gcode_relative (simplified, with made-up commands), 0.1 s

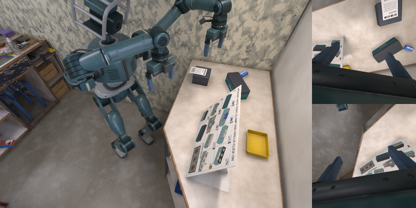R 416 28 335, 0 0 -100, 0 100 0, 110. L 417 400 339, 0 0 -100, 0 100 0, 110. Base. Camera 857 -346 830, -53 41 -74, 65 76 -6

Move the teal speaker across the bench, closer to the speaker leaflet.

M100 (base) 14.0 9.3 -1.8
